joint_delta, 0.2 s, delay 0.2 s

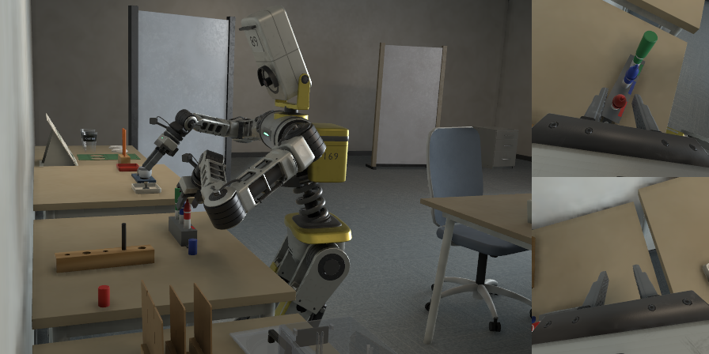R joints 37 78 -31 124 -115 67 33, 467 -321 201, 63 11 -77, 17 -99 0, 44. L joints 56 29 -75 129 -135 68 29, 344 -56 124, 29 -61 -74, -90 -43 0, 44. Torso joints 402. Base. Camera 446 1745 547, -19 -97 -18, -98 18 4

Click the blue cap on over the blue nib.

R499500500500499499500500 L514500513511521515505500 B500500500
